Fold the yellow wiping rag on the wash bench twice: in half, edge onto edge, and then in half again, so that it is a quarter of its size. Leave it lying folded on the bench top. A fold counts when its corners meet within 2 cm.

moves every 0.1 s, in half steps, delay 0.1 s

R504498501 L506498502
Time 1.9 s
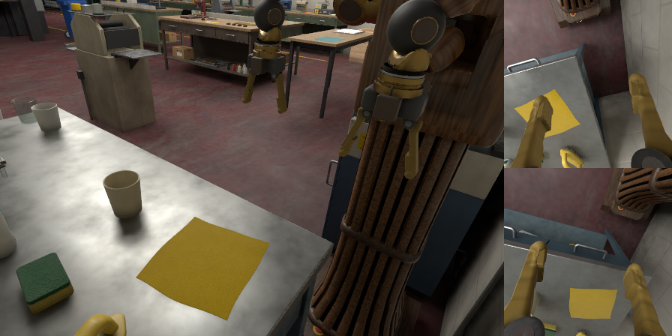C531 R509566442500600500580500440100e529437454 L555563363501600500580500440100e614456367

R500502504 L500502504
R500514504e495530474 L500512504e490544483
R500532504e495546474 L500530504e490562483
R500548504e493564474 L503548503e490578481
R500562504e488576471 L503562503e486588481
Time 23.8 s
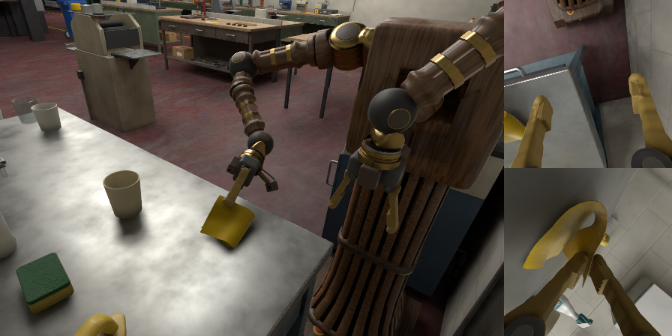C531 R489605384464529411530414459003e497552501 L556593363501600500580500440100e614486366

R527476496524482553500
R518488499512490529500
hold
hold
hold
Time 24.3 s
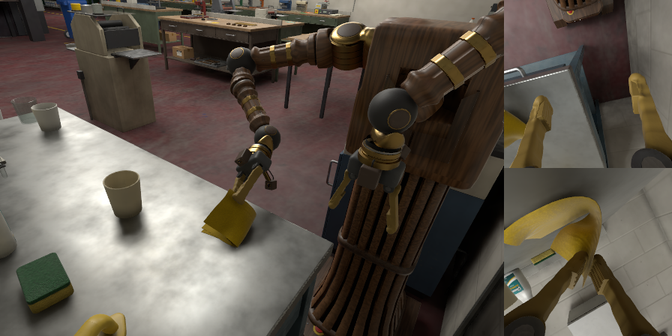C531 R493601383464530411557432454003e496549499 L556593363501600500580500440100e614486366

hold
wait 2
R494508509490508481500
R488518514480516458500
R477532525468528431500
R472540532459538414500e513544501
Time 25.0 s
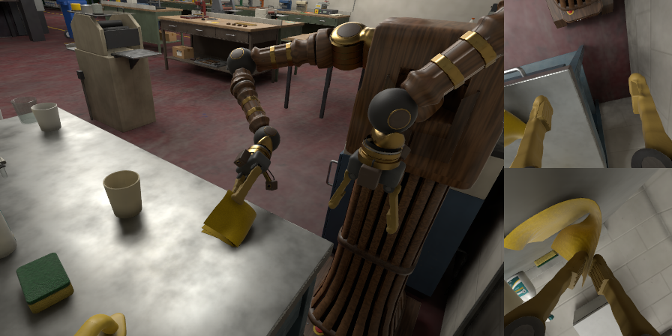C531 R492602383464529411550426455003e496550499 L556593363501600500580500440100e614486366

R475548535462544411500
R482550534472544420500
R494546530496536436500
R507540525517526453500
R512524518522514472500
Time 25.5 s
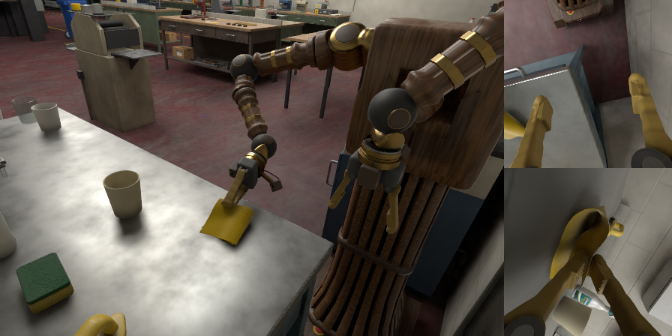C531 R488611389458533416492406467003e498555502 L556593363501600500580500440100e614486366

R511514511517506485500
hold
hold
hold
hold
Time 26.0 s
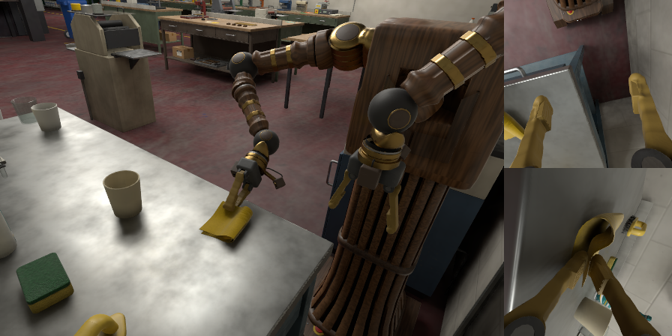C531 R489614391458547422478411459003e497553501 L556593363501600500580500440100e614486366

R501494503501500498511
R500488500503500497517
R499486502505500498500
R501486509505500498509
R504490527509500495500
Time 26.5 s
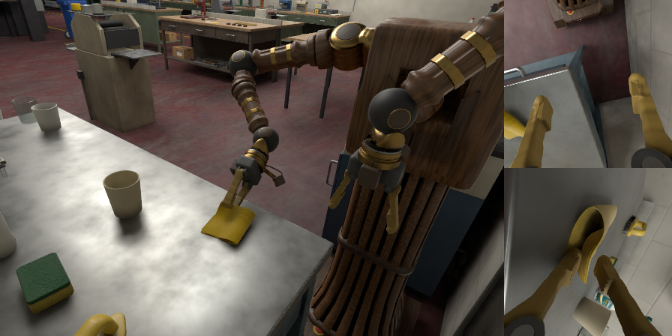C531 R489613391458548423477413457021e497552501 L556593363501600500580500440100e614486366

R508486544512500492507
R510472560519500490500
R514454566524500488526
R516422561530502484500
R518396551536502480540
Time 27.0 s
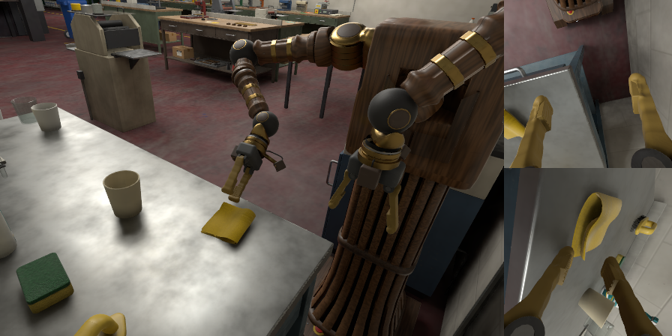C531 R490608400461559429472419448047e498545508 L556593363501600500580500440100e614486366

R518378535537500478531
R519374523537498478535
R515392510529496482500
R512414503520496487500
R506446500
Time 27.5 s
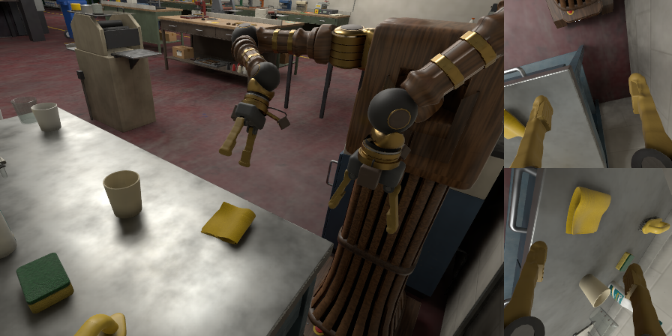C531 R492586405469578446462438432100e499534513 L556593363501600500580500440100e614486366

hold
R501488503503500499500
hold
hold
hold
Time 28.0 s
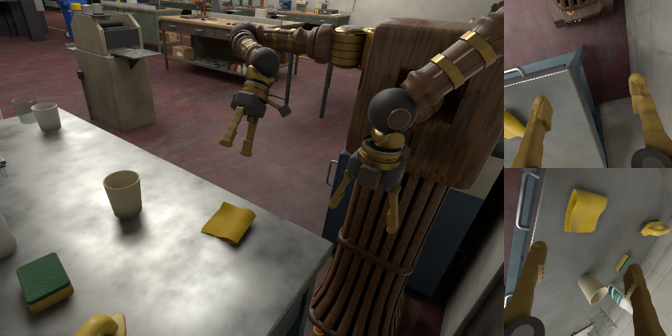C531 R492581405472581448461441429100e498532511 L556593363501600500580500440100e614486366

R502506490512474503493e484510455
R505514476524446505480
R508526458533424509500
R510536448537416511482
R512548444539414511500
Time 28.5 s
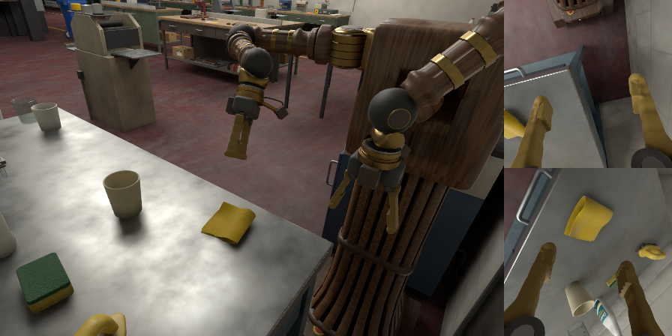C531 R492584401483586453484450415077e496533507 L556593363501600500580500440100e614486366

R510556448539412511487
R509564456539412509500e480518363
R507570466539412509500e488526364
R507574477539412509500
R507574488539412511500
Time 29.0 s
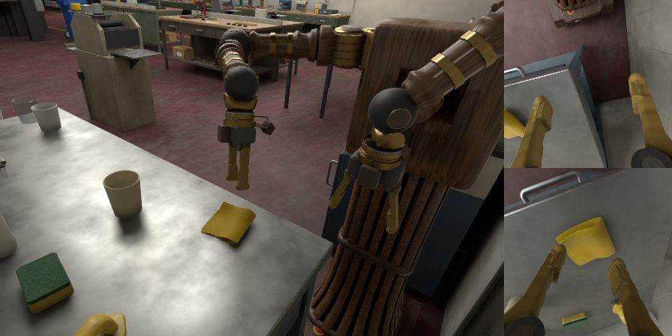C531 R494596391499596474541476412057e492534486 L556593363500600500580500440100e614486366

R506564496539412511500
R504552501539416511500
R503542503527438509500
R502540505
R501540507507486503500
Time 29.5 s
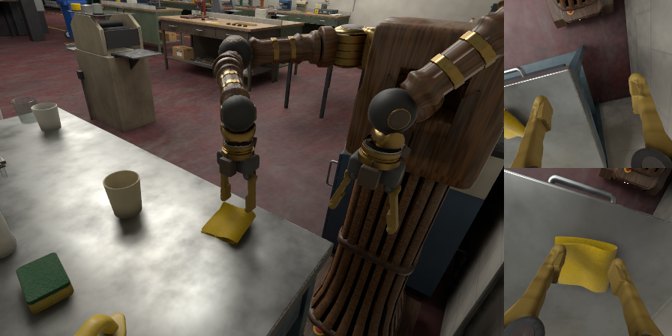C531 R494608390501600498582498443057e492536469 L556593363501600500580500440100e614485366

R503538508
R503532508
R504526506
R504520506
R504514506
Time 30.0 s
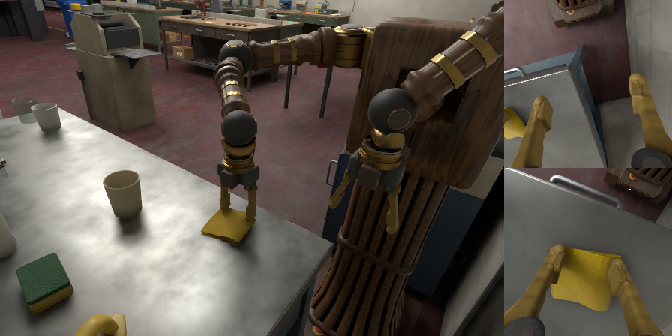C531 R494615390500600500584500446057e493539467 L556593363501600500580500440100e614485366

hold
hold
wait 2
R503490503
R503478503500500500507
R504452506
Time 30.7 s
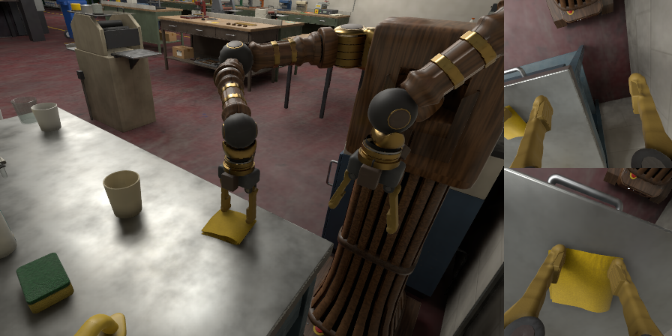C531 R495616391500600500584500446057e493540467 L556593363501600500580500440100e614485366

R506426513500500500515e499482491
R513396531e496470516
R523374555500500500507e494460536
R532370580e495460556
R539382596
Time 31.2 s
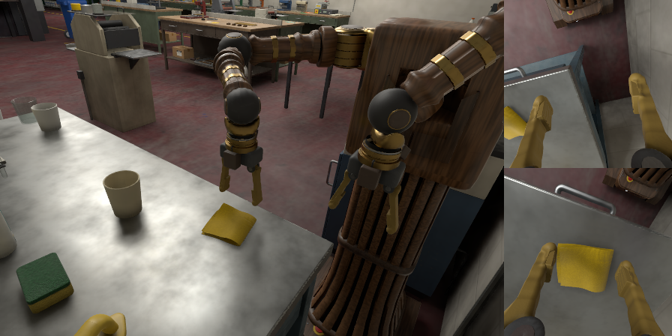C531 R496602394500600500584500446080e491534472 L556593363501600500580500440100e614486366

R538408593
R532434580
R521460554
hold
hold
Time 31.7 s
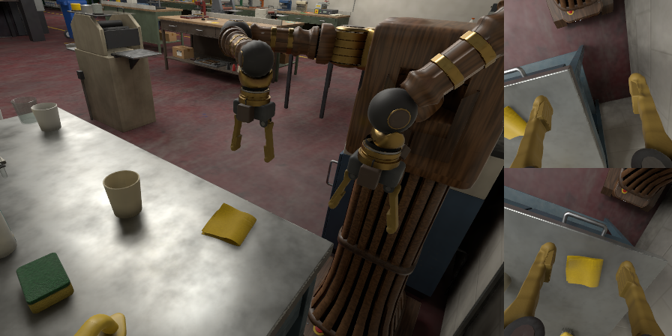C531 R502584410499600499584500446080e492528488 L556593363501600500580500440100e614486366

R504496506
hold
hold
hold
hold
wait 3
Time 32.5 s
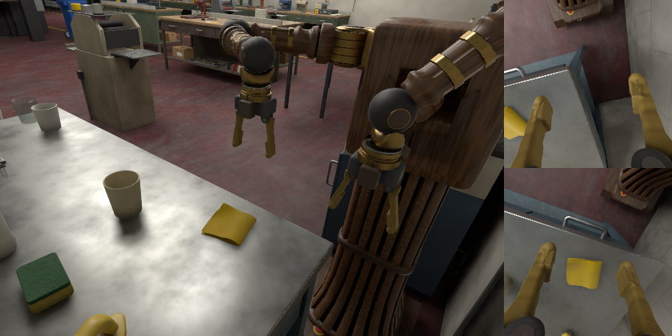C531 R502583411500600500584500446080e492528489 L556593363501600500580500440100e614486366

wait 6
R503496503
hold
hold
hold
hold
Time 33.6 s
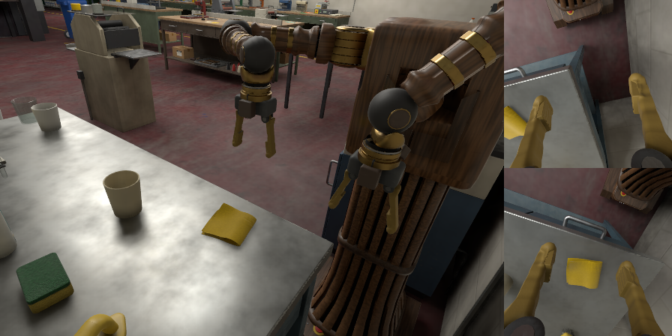C531 R503583412500600500584500446080e492528489 L556593363501600500580500440100e614486366

hold
hold
hold
hold
hold
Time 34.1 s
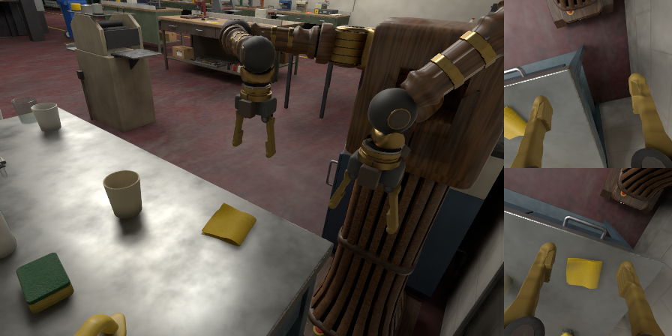C531 R503583412500600500584500446080e492528489 L556593363501600500580500440100e614486366

done
